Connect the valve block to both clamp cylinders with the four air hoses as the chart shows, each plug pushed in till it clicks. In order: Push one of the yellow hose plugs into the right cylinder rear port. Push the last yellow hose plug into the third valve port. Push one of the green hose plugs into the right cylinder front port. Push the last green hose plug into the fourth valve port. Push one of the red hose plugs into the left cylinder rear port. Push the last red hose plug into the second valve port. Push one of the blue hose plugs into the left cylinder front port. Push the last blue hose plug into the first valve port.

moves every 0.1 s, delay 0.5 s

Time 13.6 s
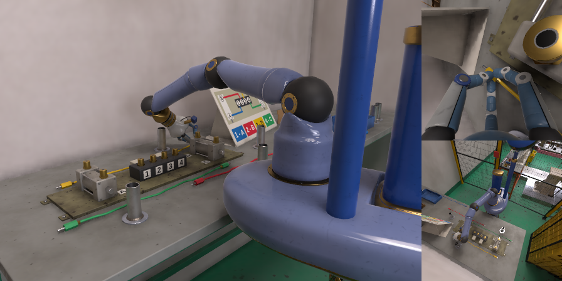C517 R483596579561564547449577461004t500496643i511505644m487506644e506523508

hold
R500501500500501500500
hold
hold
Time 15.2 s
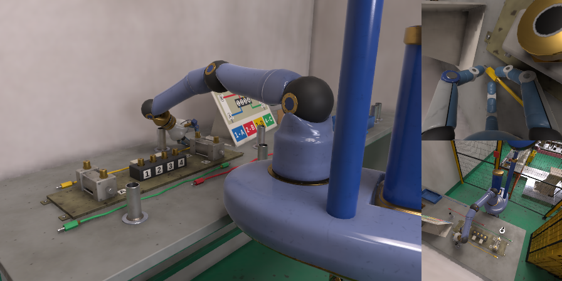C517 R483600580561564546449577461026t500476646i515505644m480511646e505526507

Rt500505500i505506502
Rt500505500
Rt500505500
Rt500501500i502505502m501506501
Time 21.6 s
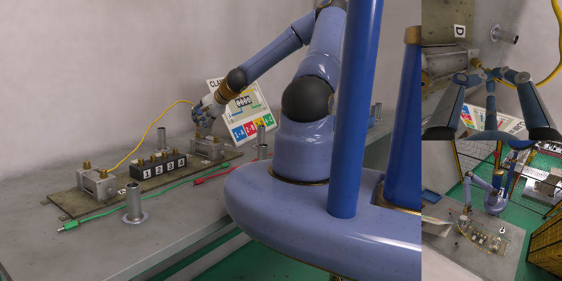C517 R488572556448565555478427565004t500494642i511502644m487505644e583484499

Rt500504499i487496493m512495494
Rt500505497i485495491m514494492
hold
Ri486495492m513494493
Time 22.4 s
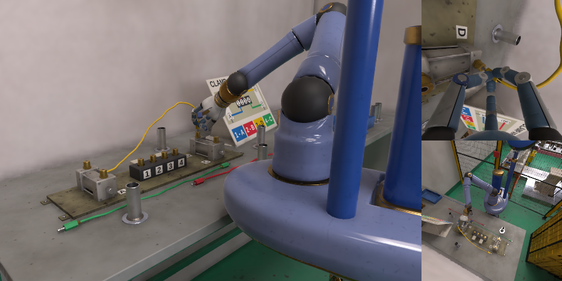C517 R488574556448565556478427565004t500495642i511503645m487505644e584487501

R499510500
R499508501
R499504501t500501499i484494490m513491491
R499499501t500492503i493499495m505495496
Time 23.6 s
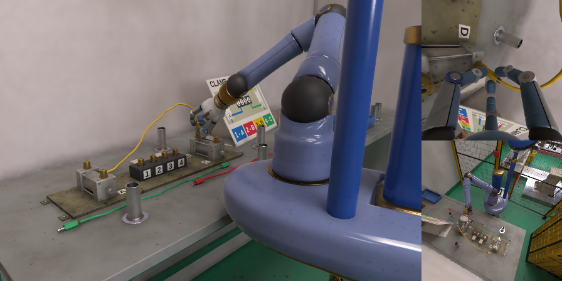C517 R487575556448565555470425559024t500479646i517509645m482510646e584488502

Rt500504500i497498500m505497499
Rt500505500i496497500
Rt500505500i496497500m505497500
Rt500505500i495498500m504498500
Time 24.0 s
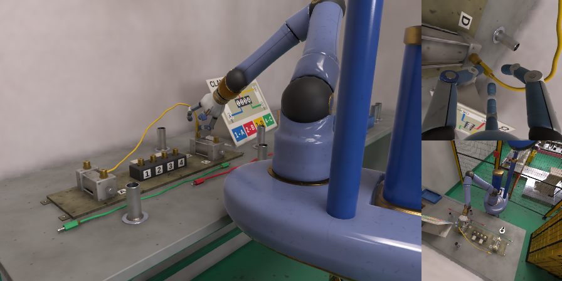C517 R487571557448565555455424548037t500474647i524514647m477513647e578480498

Rt500499500i495498500m504498500
Rt500499500i495498500m505497500
Ri495497500
Ri495497500m504497500
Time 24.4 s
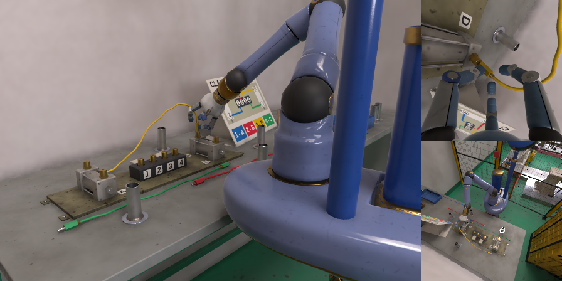C517 R487572557448565555455424548029t500478647i520511647m481511646e578480498

Ri495497500m505497500
Ri495497500m505497500
Ri495497500m505497500
Rt500502499i498498498m502499498
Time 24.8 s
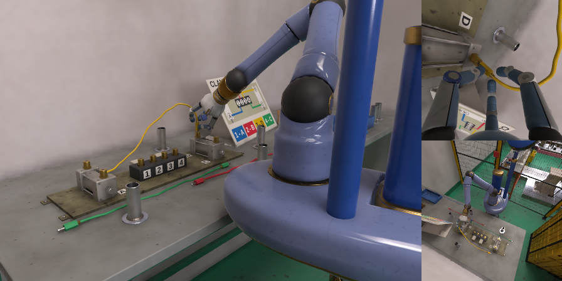C517 R487571557448565555455424548022t500478647i515509647m485508647e578480498

Rt500510497i489494494m511494494
Rt500516494i482490488m518490488
R500501500t500518492i478488485m521488485
R500504501
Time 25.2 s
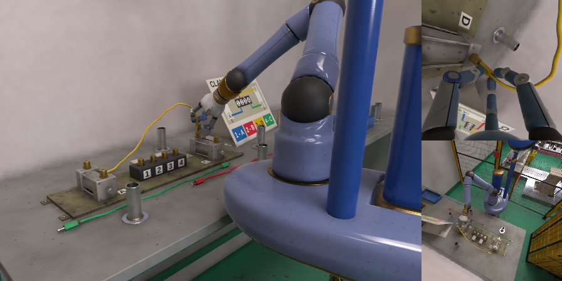C517 R487571557448565555455424548015t500478647i510506647m490506647e578480498

R500507501m521489486
R500510500i479488486
R500512500
R500514500500500500500
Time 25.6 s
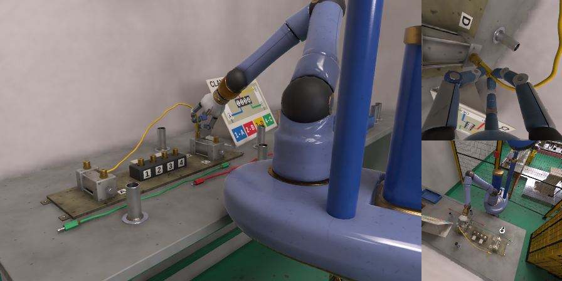C517 R487572557448565555455424548011t500480647i509505647m491505646e578480498

R500513500
R500511500
hold
hold
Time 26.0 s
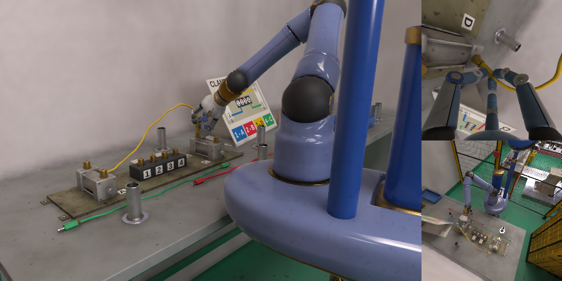C517 R488573557448565555455424547009t500485644i509507647m491507647e579481499

R498504502
R497500503t500506497i479484485m521484485
R497498503t500502499i487488490m513489490
R498496501t500494502i502498497m498498497
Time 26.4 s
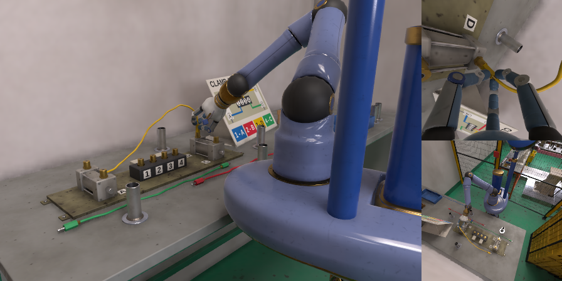C517 R488575556447564556456424547009t500489643i509510647m492511647e581484500

R504487495t500488503i512505500m487505500
R509476487t500497502i497498499m502498499
R508461479t500507498i487493495m512493495
R498452474t500516494i477487489m523487489e485452450
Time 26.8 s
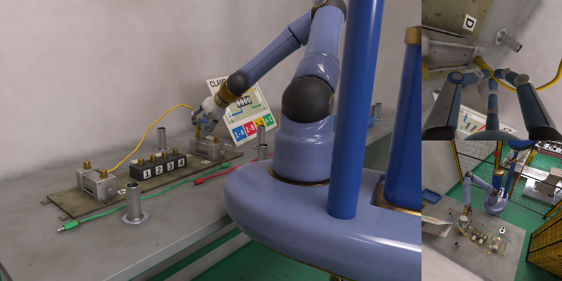C517 R488574557448565555455424547009t500487643i510508647m491508647e580483500

R478457471t500501501i501501501m498501501e469456454
R461468470499500500500t500499503i503504503m497503503e459467466
R453480472495502503500e458478478
R452489475489504506500t500503501
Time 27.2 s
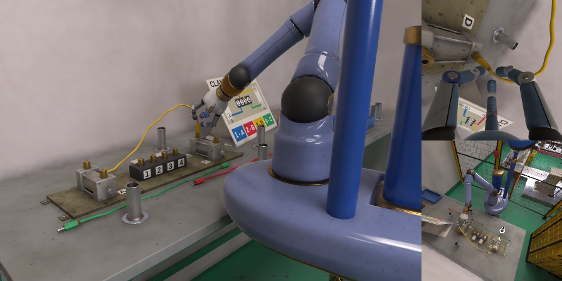C517 R490566553448565555455424548018t500479646i513507646m487508646e580477494

R456497478483506509500t500501500i499500500
R461500482480507511500t500507497i491495495m509495495
R469500487481507510500t500502500i500500501m500500501e483502506
R475501490483506508500t500504499i496498498m504498498e500510521
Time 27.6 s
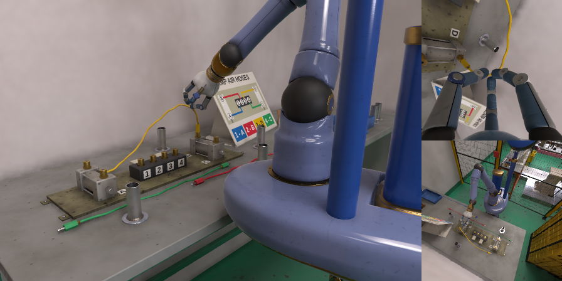C517 R479550541448566555456425549007t500485646i508504646m491505645e569460476

R479503491483505506500t500508496i490495494m510495494e509517531
R477505490480506507500t500500501i502501501m499501501e511525539
R474507488476507507500
R473509488474508506500
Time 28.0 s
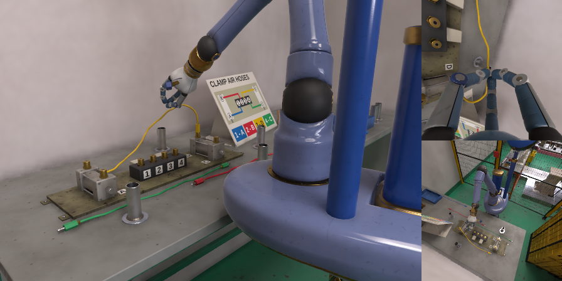C517 R461549532444570543471434570001t500490645i506503645m493503645e553456472

R473510488474508505500i501501500
R473511488474508504500
R474512489474508503500
R475514490473508501500
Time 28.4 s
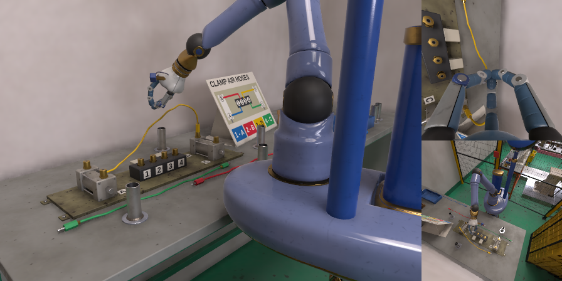C517 R451551528440575529484454587001t500491646i507504646m493504646e555462484

R475515490473508500500e483541527
R475516490473508498500
R476517490474508497500
R476518490475508496500
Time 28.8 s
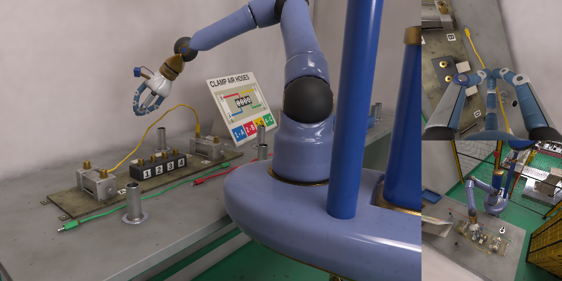C517 R439556522437577507498490599004t500490647i509505646m492505647e554477501

R477521490475508495500t500498500i502501500m498501500
R477523490475508494500t500493500i506504500m493504500
R477525489475509492500t500498500i501501500m498501500
R477529488476509491500t500495500i505503500m495503500
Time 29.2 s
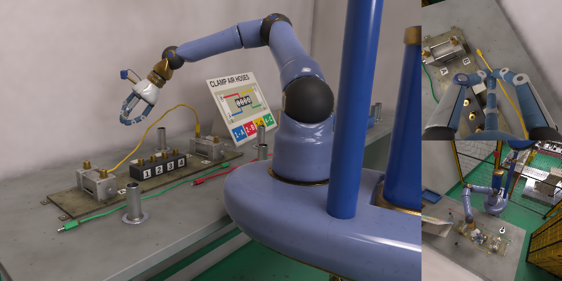C517 R429562517438576483510529595004t500490647i509505646m492505647e546493512

R478532488477508490500t500491500i508505500m492505500e468538497
R482532490481507491500t500485500i513507500m487508500e473537496
R486529491485506492500t500483500i515509501m485509500
R491523493492504495500
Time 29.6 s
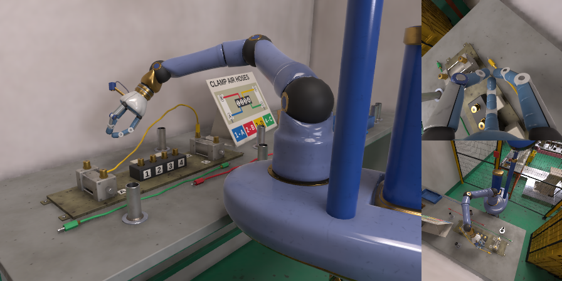C517 R419571512441571463525560576011t500486647i511507646m489506647e534508516

R494517495i507504500
R496510497
R498505499
hold
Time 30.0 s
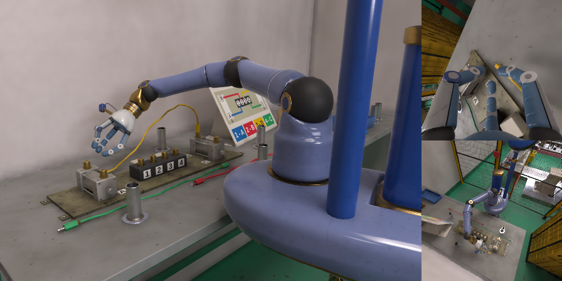C517 R410584507445565447542576551032t500475647i520512646m480512647e521523515

hold
hold
R499504497500497500500t500506500i496498500m504497500
R497510495500494500500
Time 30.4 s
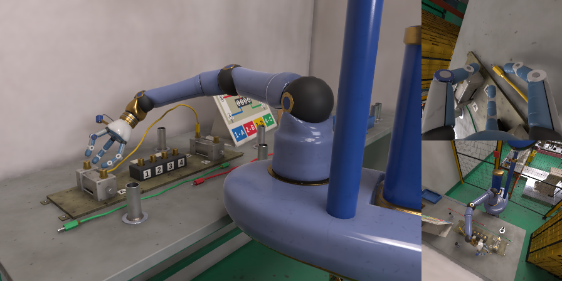C517 R408591505446564446545577546051t500466647i529517647m471517647e516529514

R494515493500490500500t500506500i496498500m504497500
R495518493500488500500t500505500i496497500m504498500
R496519494500491500500i496497500m504498500
R497517495500495500500t500501500i499499500m501500500
R498514497500497500500t500506498i494497498m507496498
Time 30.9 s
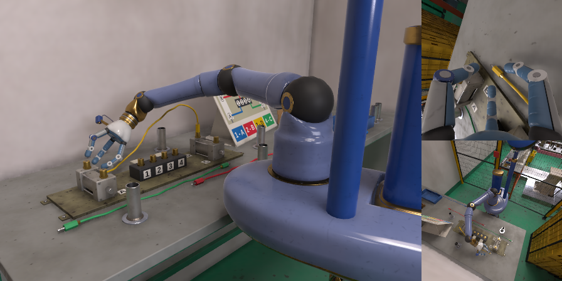C517 R408591505447564445544576547050t500467647i529517647m471517647e515530513

R498513497t500501500i498499500m500504501
R498514497m497506502
R500512497m493509504
R500511497i504507503m491510504
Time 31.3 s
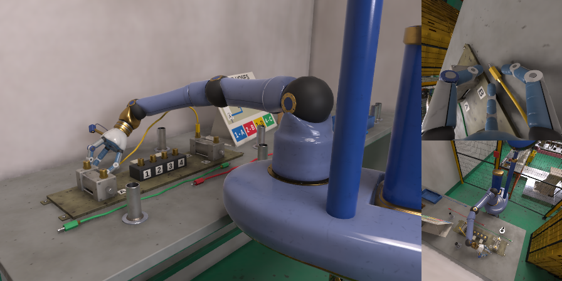C517 R406598502455564438537577552037t500474647i524514647m477513647e505538507

Ri505508504m489513505
Ri506510505m487515506
Ri507511505m486516506
Ri508512505m484518506
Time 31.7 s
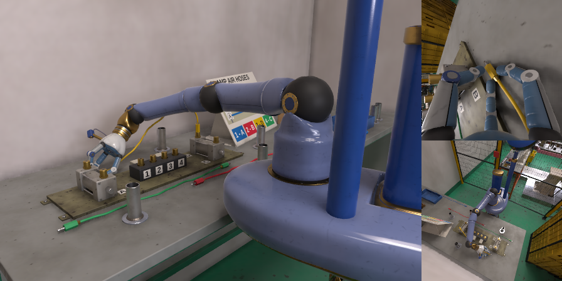C517 R405602502457564436536577553023t500477646i519506644m485506644e502541504

Rt500503500i501510504m494511505
Rt500506500i498506503m499505504
Ri497505502m500504503
Rt500506500i495505502m501504503
Rt500506500i499508502m497507503
Rt500501500i499508502m499507503
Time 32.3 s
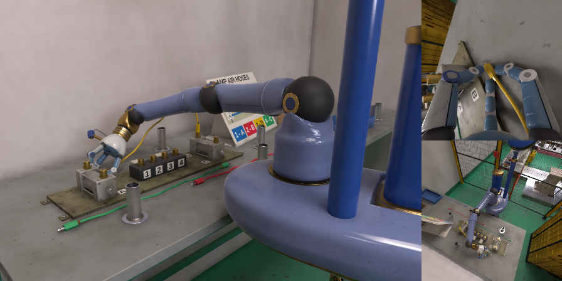C517 R405602502457564437536577553023t500476647i519504644m486504644e501542504

Rt500506496i492504498m505503499
Rt500511493i485500494m511499495
R499506497t500515492i481498492m516497492
R499500497
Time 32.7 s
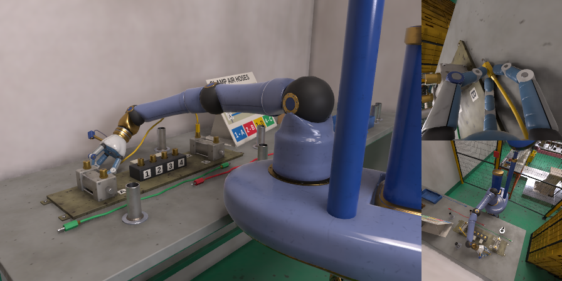C517 R406603502457564437535577553016t500482647i517501645m488501644e502542504

R500493497
R500486498t500509495i482497491
R500483500t500503499m515496492
R500488500t500501500i483496491m515496491
R500495500m516496491
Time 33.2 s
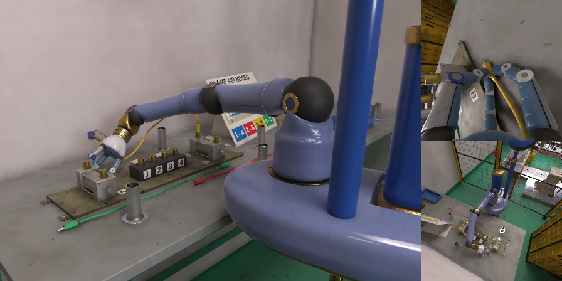C517 R405603501457564436535577553013t500484645i516500644m489500643e502542504

hold
hold
Rm516496490
hold
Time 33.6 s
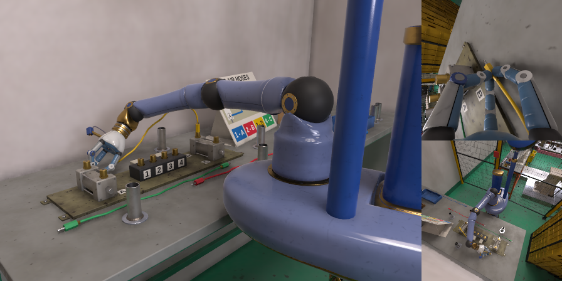C517 R405598501457564437536577553005t500492642i514502644m490501643e503538506

R501492500t500501500m517497490
R502479500i482497490e507488505
R505466501504499502500e516475510
R509457501512497505500e525462515
R513455500518496506500m518497490
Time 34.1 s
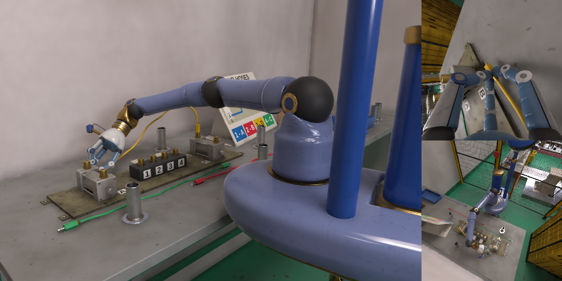C517 R405597501457564437536577553006t500491643i514501644m490501643e503537506

R516459499522495506500m518497489
R518466499525494505500t499500500i481497490
R520470499526494504500
R522474499526495502500m518498489
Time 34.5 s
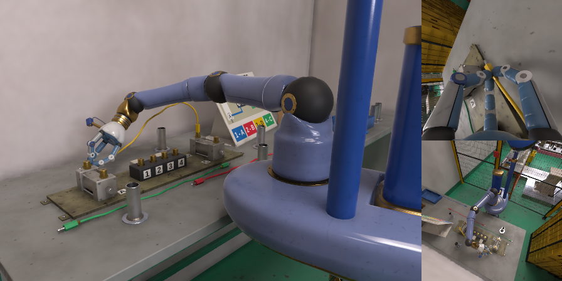C517 R406589501456565438535576555006t500491643i514501644m490501643e507532509

R522477500526495501500
R523480500526495499500e516449474
R525483500527495498500i481497489m519498489e513450468
R526486499527495496500e509452462
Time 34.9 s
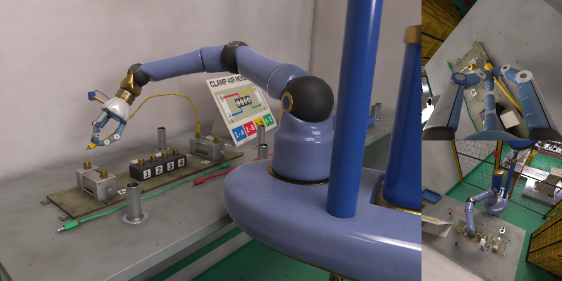C517 R412573501454578458524557579006t500491643i514501644m490501643e519509512

R526487499527495495500
R526489500526496494500i480498489
R528492500525496492500
R530494501525495491500m518498489
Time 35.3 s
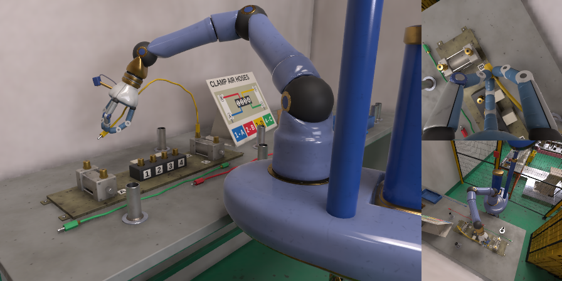C517 R422563502454588487517523596006t500491643i514501644m490501643e528485503

R531495501525494490500e500480461
R532498502524495488500m519498489
R534501503524495487500
R534509505522494486500
